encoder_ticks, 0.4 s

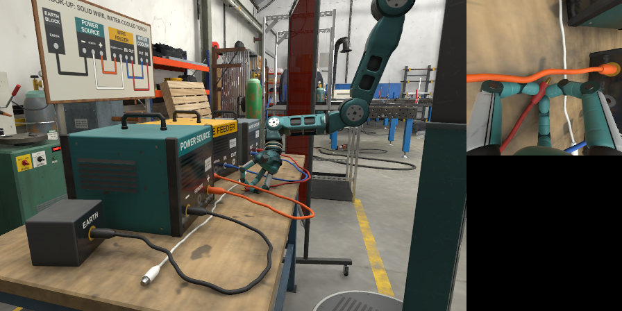R joints -28 9 76 37 -87 23, 410 289 8, 39 48 -79, 92 -24 31, 13, tips 0 -18 136, 10 6 134, -13 7 136. Torso joints 765. Base. Camera -214 1048 344, 66 -72 -22, -74 -67 -1
1731,2150,2918,2465,1054,2305,13,0,-18,136,10,6,134,-13,7,136,765,0,0,2048

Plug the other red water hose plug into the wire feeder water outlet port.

1795,2131,2979,2462,998,2270,0,0,-11,132,4,3,131,-5,2,131,765,0,0,2048
